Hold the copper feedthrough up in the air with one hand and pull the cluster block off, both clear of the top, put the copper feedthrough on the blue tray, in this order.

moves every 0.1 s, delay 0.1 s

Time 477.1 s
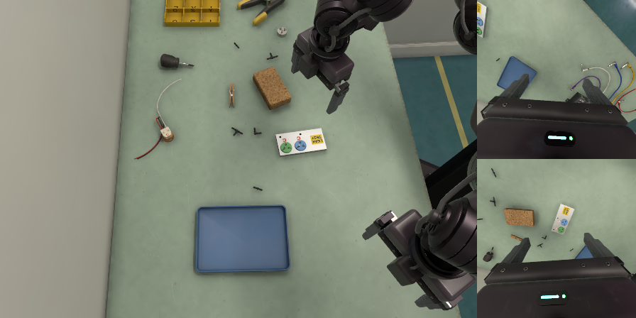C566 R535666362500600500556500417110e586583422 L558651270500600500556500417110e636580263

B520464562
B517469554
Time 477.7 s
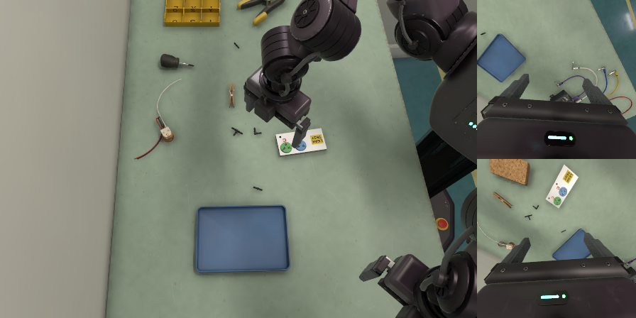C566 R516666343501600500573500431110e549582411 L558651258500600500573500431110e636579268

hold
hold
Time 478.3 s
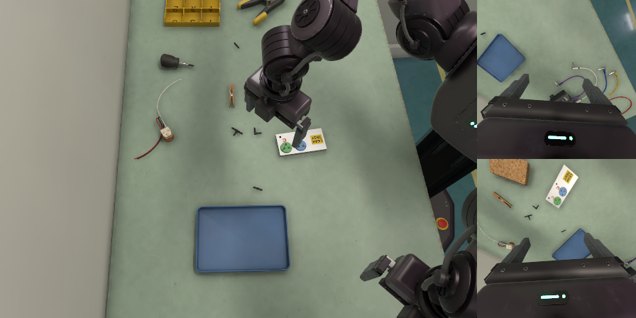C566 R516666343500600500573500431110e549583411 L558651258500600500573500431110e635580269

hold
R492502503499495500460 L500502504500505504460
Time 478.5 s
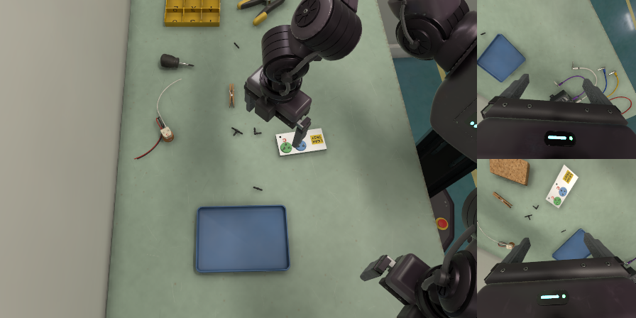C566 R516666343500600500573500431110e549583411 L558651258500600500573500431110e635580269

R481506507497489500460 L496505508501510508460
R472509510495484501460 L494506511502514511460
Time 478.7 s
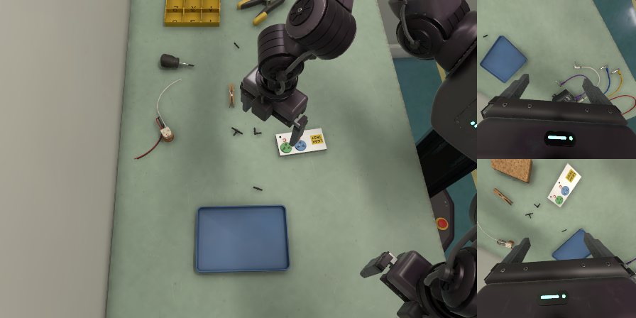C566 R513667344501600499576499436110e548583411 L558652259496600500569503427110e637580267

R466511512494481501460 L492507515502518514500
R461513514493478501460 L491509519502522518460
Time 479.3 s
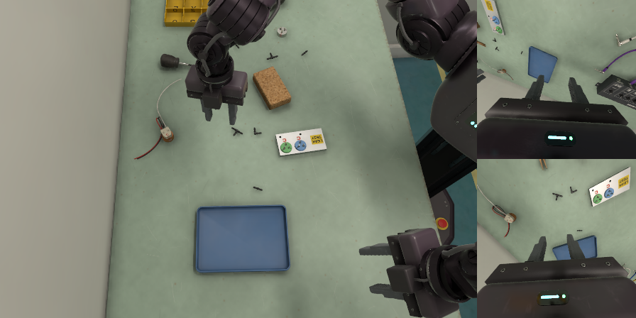C566 R487678353504599484598493482041e543589414 L550659273460590518515526405047e653587248

R458524515493477502500 L488511529503532526500e511529477
R462524514493478502500 L489511529503532526500e505529481
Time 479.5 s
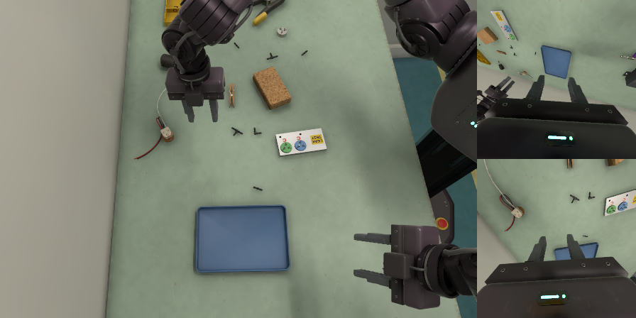C566 R477683357507598480600493500041e539592411 L547661279449580531487528405047e657594242

R466524513493480502500 L492510529503531525500e498531483
R470522512494482501500 L493510528503530524500e491531487
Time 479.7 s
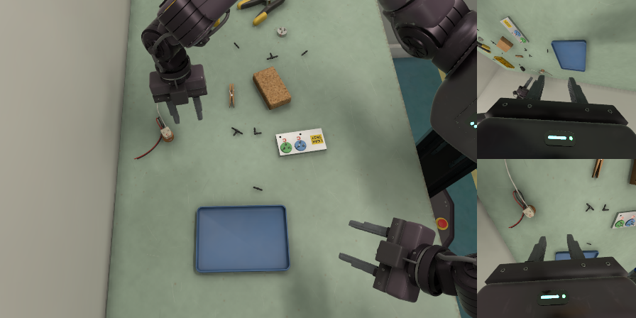C566 R468689360509597476598495517041e534595406 L545664286444569546459525412047e658599238

R472520511495484501500 L494510526503528523500e486528491
R476518509496486501500 L495508521503524520500
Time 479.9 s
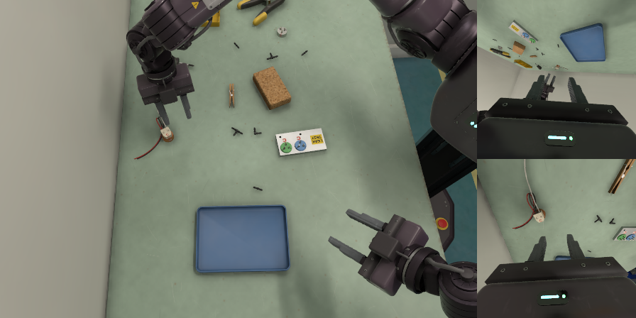C566 R461694363513595473595496531041e530599402 L543666292445558560437517425047e657606235

R480516507496488501500 L497506518502520516500
R484513506497490501500 L499505514501516512500
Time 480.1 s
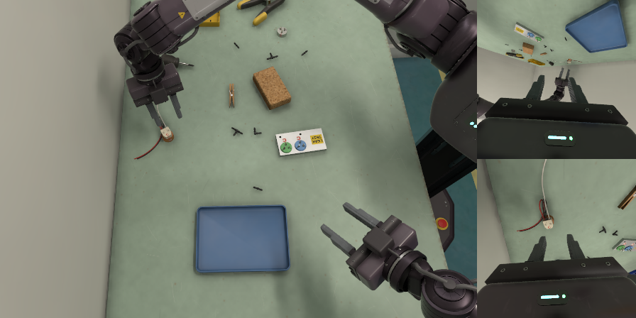C566 R456698365515595472591497541041e526603397 L541667297448549570423509437047e654611233

R488509506497492501500 L500504510501511509500
R494504503498495501500 L501502505501506505500
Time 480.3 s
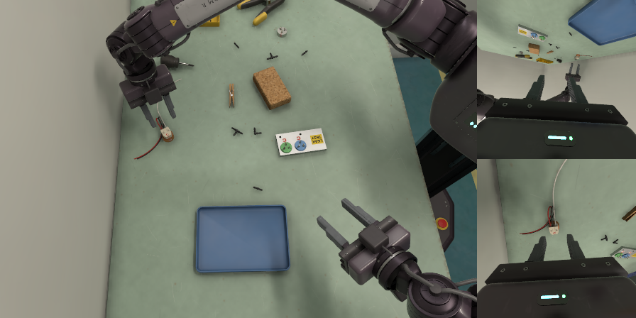C566 R452701366517594471588499548041e523608394 L541668299453544576416502446047e650614233

R499501501 L502500502
hold
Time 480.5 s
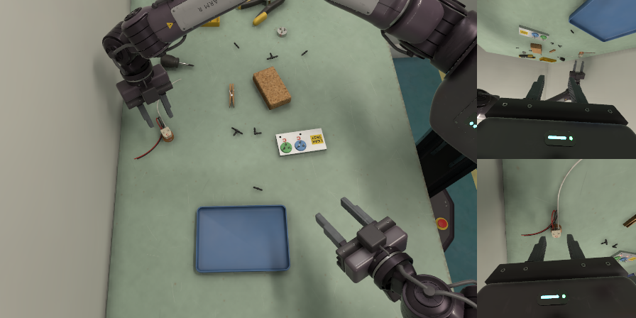C566 R451702367518594470586499550041e521611393 L541669300454542578414500449047e649616233

hold
hold
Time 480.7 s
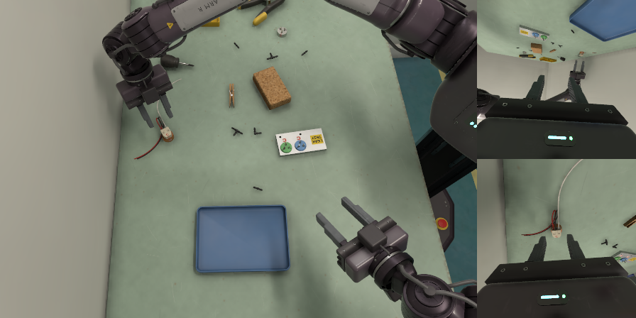C566 R451702367518594470586500550041e521611393 L541669300454542578414500449047e649616233

R501499500
hold
hold
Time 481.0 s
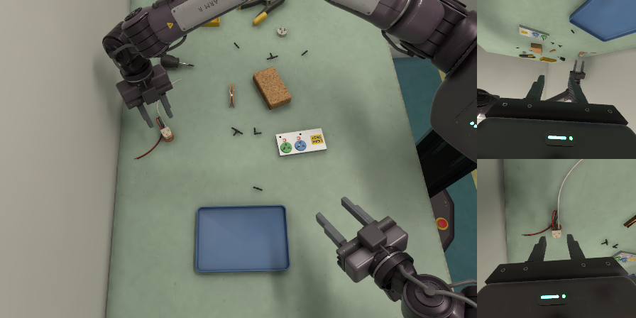C566 R450702367518594470587500550041e521611393 L541669300454542578414501449047e649616233

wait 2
R503498500 L502499500
R504497500 L503499500
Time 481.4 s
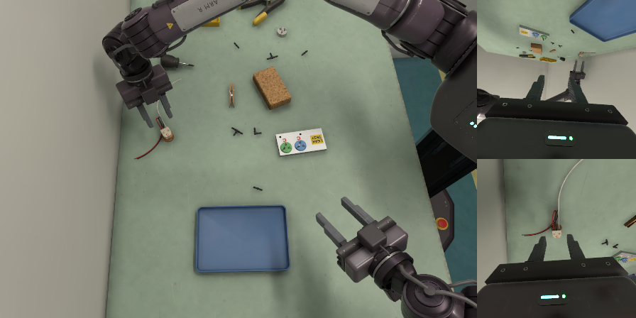C566 R450702367517594470587500550041e521611393 L541669300454542578414501449047e649616233

hold
R503498501
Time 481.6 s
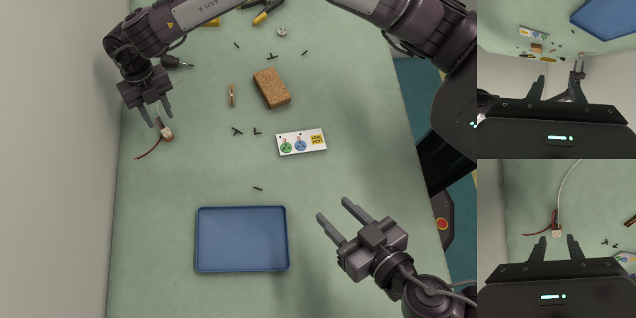C566 R451702367517594470587500550041e522611393 L541669300454542578414501449047e649616233

hold
hold
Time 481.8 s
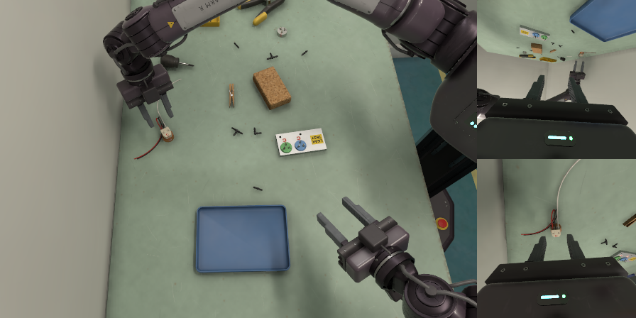C566 R451702367517594470587500550041e522610393 L541669300454542578414501449047e649616233

R503508497
R505518494500500501500
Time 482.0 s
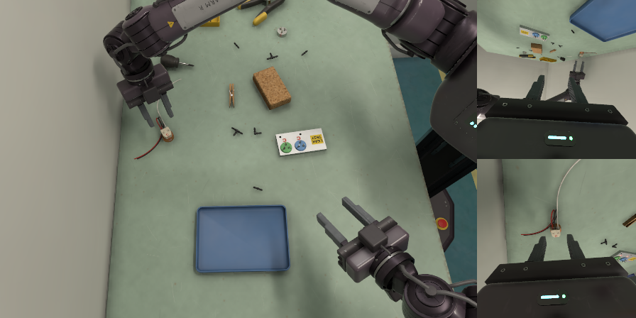C566 R451702367517594470587500550041e522610393 L541669300454542578414501449047e649616233

R505519494
R504515495
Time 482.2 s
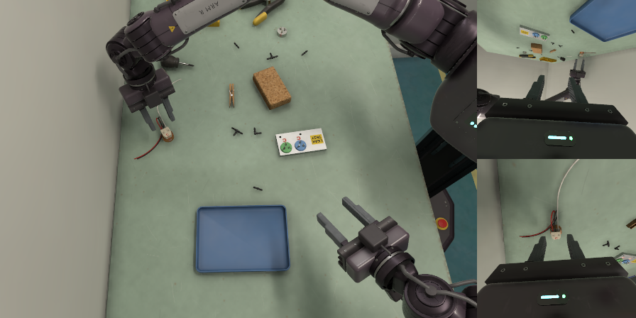C566 R452706366517594470587500550041e521612393 L541669300454542578414501449047e649616233

R504511497
R504506498
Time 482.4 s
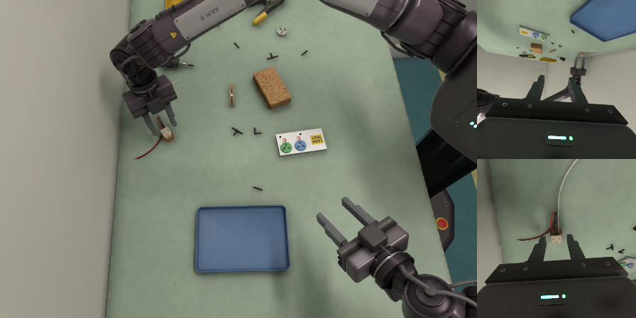C566 R452710365517594471587500550041e520614393 L541669300454542578414501449047e649616233

R503502499
hold
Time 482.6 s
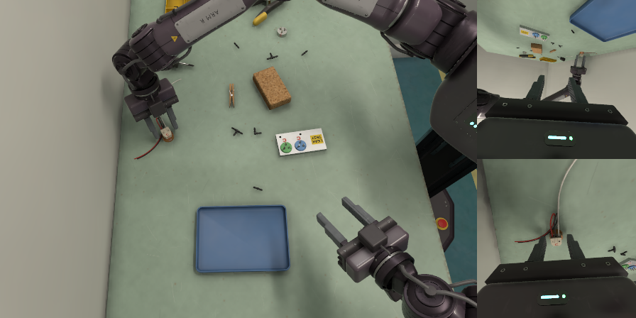C566 R453712364517594470587500550041e520614393 L541669300454542578414501449047e649616233

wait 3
R502499500500500500460
R502499500500500500460
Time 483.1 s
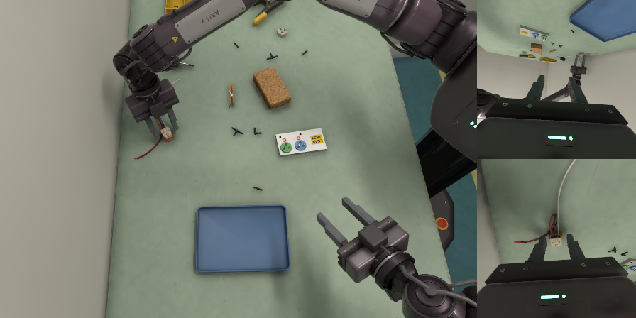C566 R453712364517594470587500550041e520615393 L541669300454542578414501449047e649616233

R502498500500500500460
R502498500500500500461
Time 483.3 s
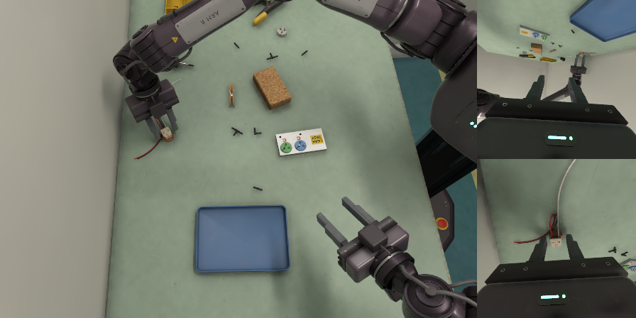C566 R453712364517594470587500550031e520615393 L541669300454542578414501449047e649616233

hold
hold
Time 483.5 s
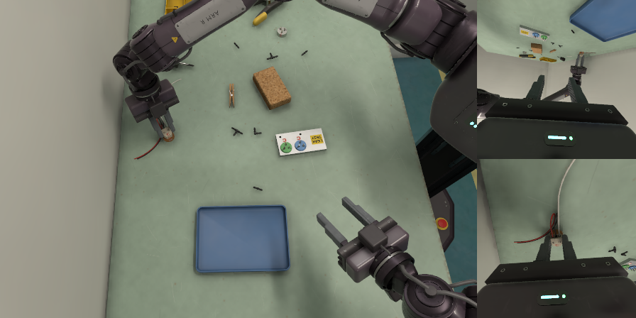C566 R453712364517594470587500550021e520615393 L541669300454542578414501449047e649616233

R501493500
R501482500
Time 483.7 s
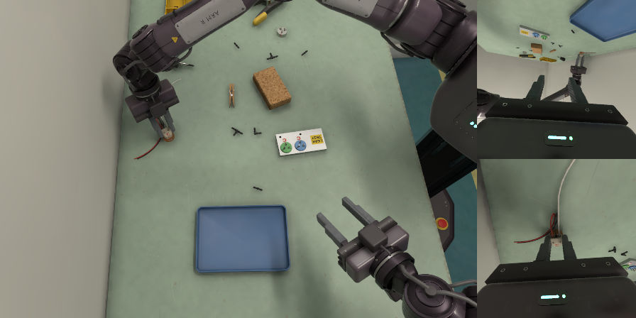C566 R453712364517594470587500550021e520615393 L541669300454542578414501449047e649616233

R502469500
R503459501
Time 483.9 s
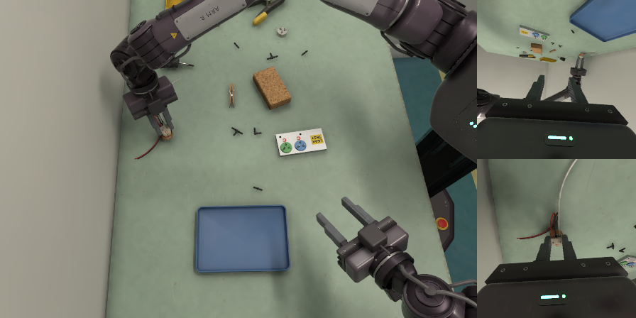C566 R453707364517594470587500550021e521613393 L541669300454542578414501449047e649616233

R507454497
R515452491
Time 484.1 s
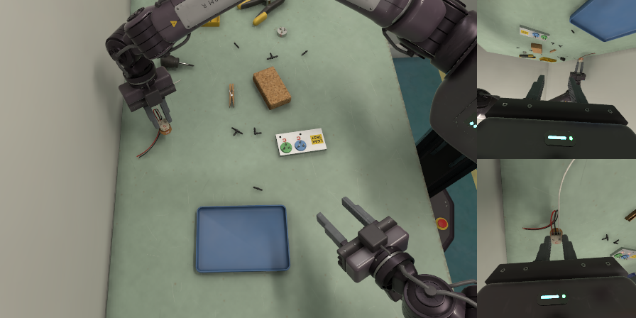C566 R453697364517594470587501550022e523608394 L541669300454542578414501449047e649616233

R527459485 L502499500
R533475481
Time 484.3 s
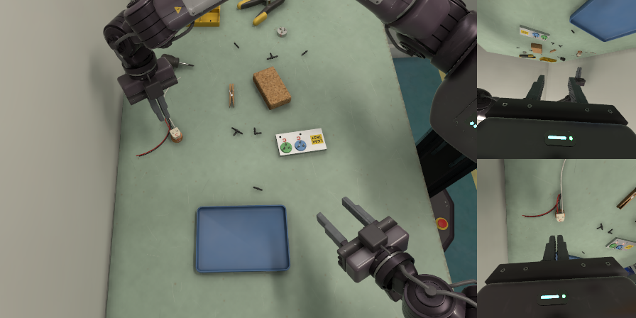C566 R457687361516594470587501550000e526601395 L541669300454542578414501449047e649616233

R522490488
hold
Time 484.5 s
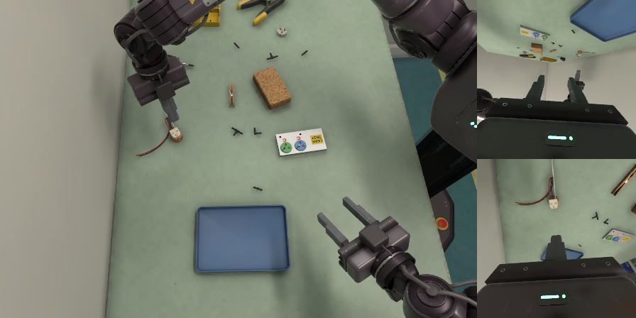C566 R464683357516594470587501550000e530595397 L542669300454542578414501449047e649616233

hold
R497508505500500500540
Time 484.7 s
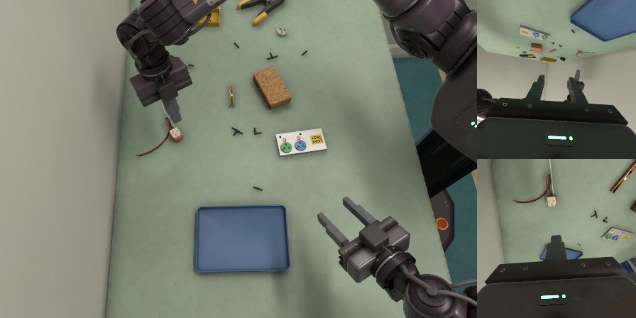C566 R464683357517594470587500550000e531594398 L541669300454542578414501449047e649616233

R494517511500499500540
R490525516500499500540
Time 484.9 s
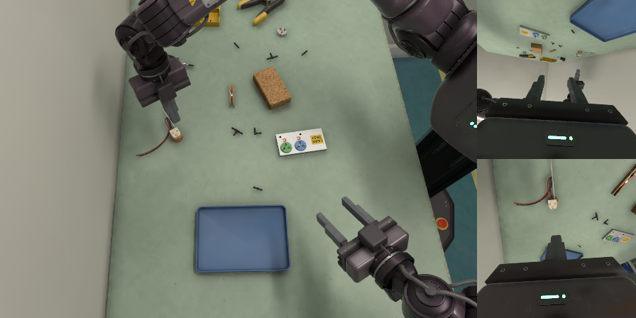C566 R463686358517594471587500550000e530595398 L541669300454542578414501449047e649616233

R487529517500499500540
R489531515
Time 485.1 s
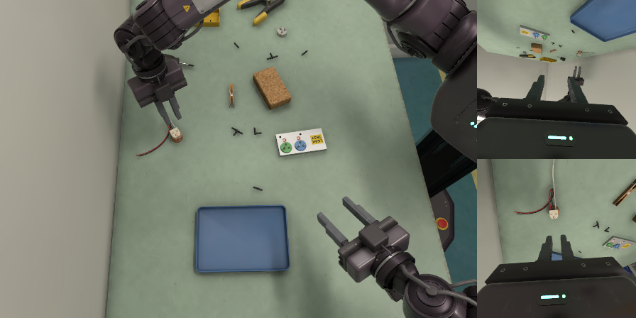C566 R460692362518594471586500551023e528599397 L541669300454542578414501449047e649616233

R493530510
R498526503
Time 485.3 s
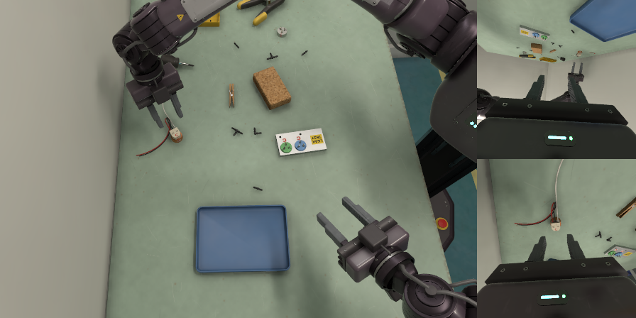C566 R457700365518594471586499551042e525604396 L541669300454542578414501449047e649616233

R503522498
R505518496
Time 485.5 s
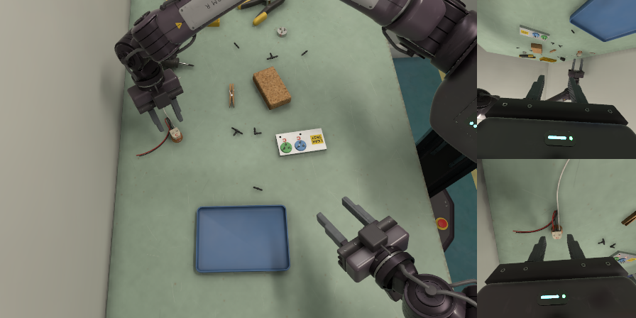C566 R457706365518594471586499551042e523608396 L541669300454542578414501449047e649616233

R505514496
R503509497
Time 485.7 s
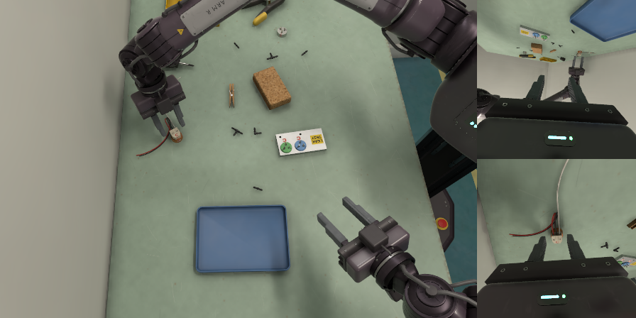C566 R458710364518594471586500551042e522610396 L541669300454542578414501449047e650616233

R502505497
R502502499
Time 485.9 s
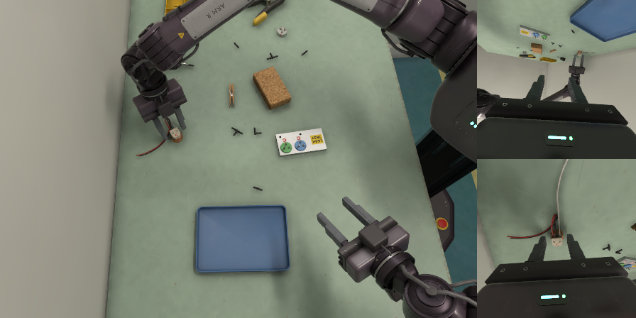C566 R458712363518594471586500551042e522611396 L541669300454542578414501449047e650616233

R502500500
hold
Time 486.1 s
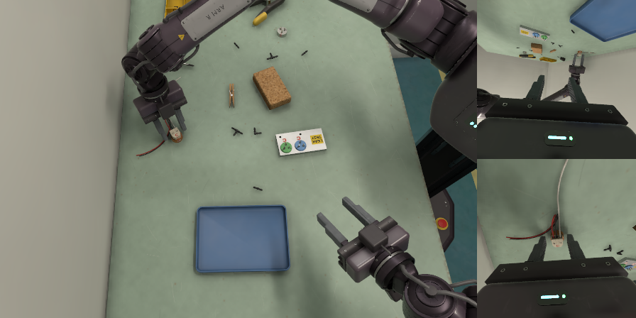C566 R458712363518594471586500551042e522612396 L541669300454542578414501449047e649616233

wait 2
R502498500500499500460
R502498500500499500460
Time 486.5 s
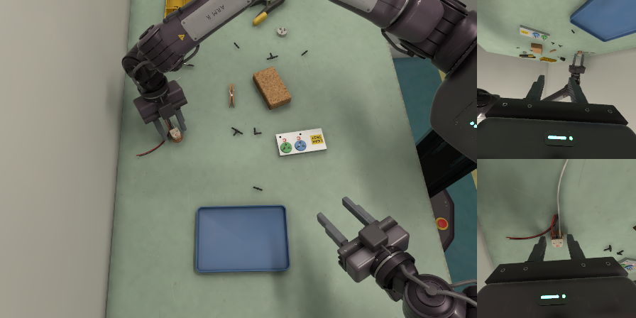C566 R458712363518594471586500551042e522612396 L541669300454542578414501449047e649616233

R502499500500500500460
hold
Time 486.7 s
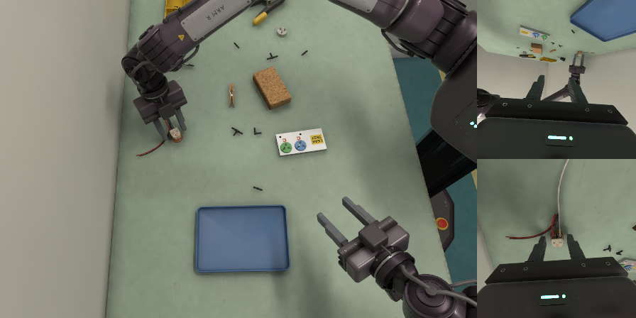C566 R458712363518594471585500552038e522612396 L541669300454542578414501449047e649616233

R502499501500500500469
hold
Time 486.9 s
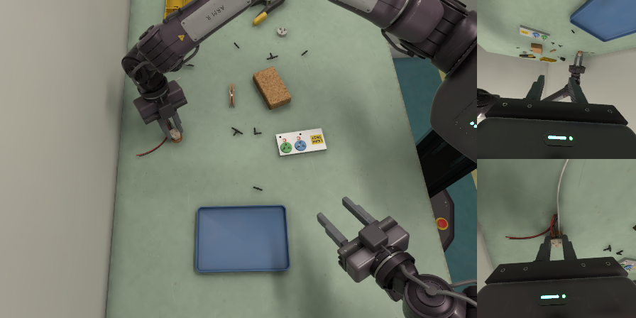C566 R458712363518594471586500552022e522612396 L541669300454542578414501449047e649616233

R501492500
R501480500
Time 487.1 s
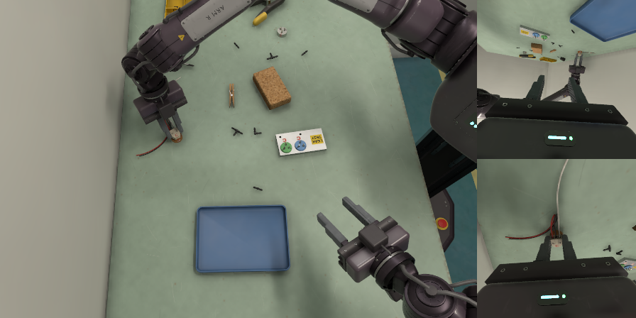C566 R458712363518594471586499552021e522612396 L541669300454542578414501449047e649616233

R502466500500500501500
R503455500
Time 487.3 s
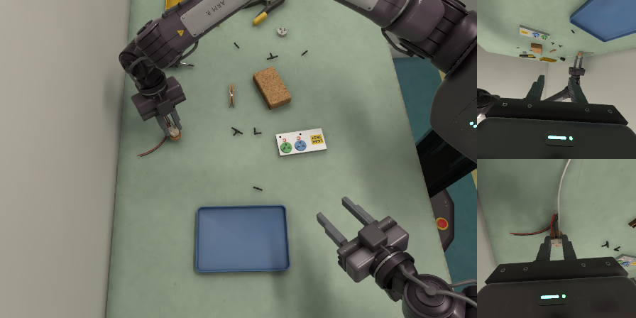C566 R458707363518594471586500552021e522610396 L541669300454542578414501449047e649616233

R509451495
R520452487
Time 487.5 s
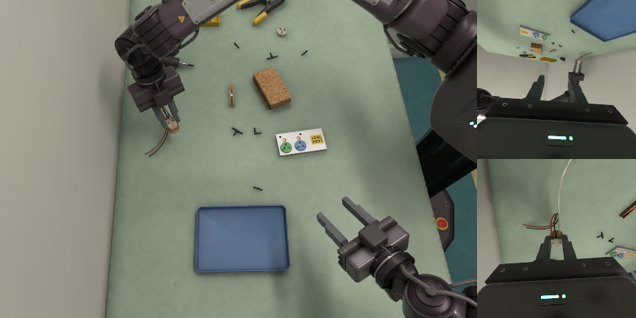C566 R458696363517594471586501552021e525604397 L541669300454542578414501449047e649616233

R532461480
R542475474
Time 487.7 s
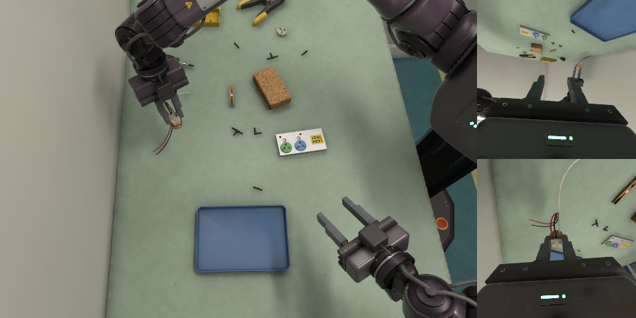C566 R463687359517594471586501551021e529598398 L541669300454542578414501449047e650616233

R548484469
R550489468
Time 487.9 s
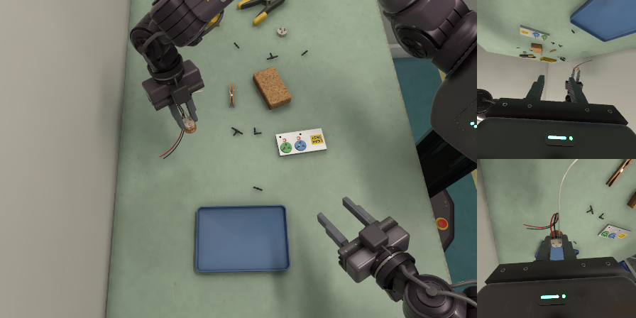C566 R473682353517594471586500552021e534592402 L541669300454542578414501449047e649616233

R551490468
R550490468
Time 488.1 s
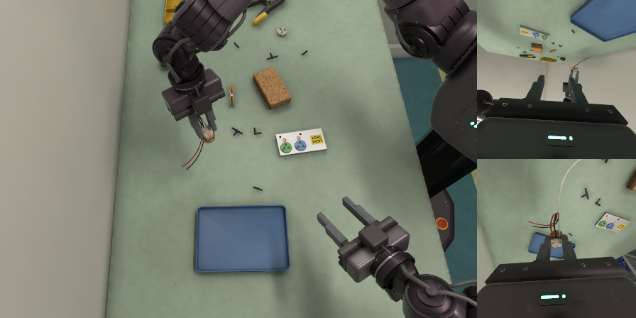C566 R484680345517594471586500552021e538590406 L541669300454542578414501449047e649616233

R550490468e507497508
R550491467e505497505
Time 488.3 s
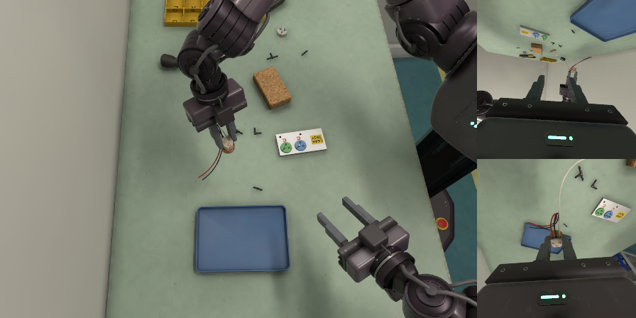C566 R495678338517594471586500552021e540589409 L541669300454542578414501449047e649616233

R549491469e502499502
R547491470e500499499
